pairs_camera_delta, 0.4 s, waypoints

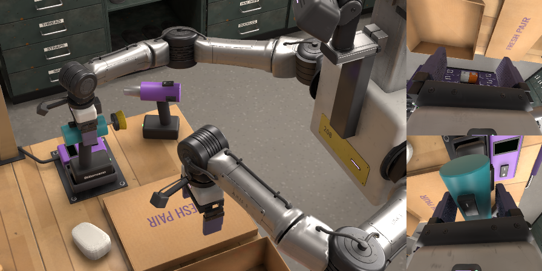R -317 -14 1646, -2 72 69, -41 -64 65, 72. L -3 151 1256, -2 72 69, -41 -64 65, 94. Base. Camera 2202, 2 -72 -69

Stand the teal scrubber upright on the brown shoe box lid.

R: position x=-1 y=+3 z=+2 rotation rx=+0.0 ry=+0.0 rz=+0.1 grip=-56 | L: position x=+0 y=+0 z=+0 | base forward=+0 left=+0 turn_left=+0.0
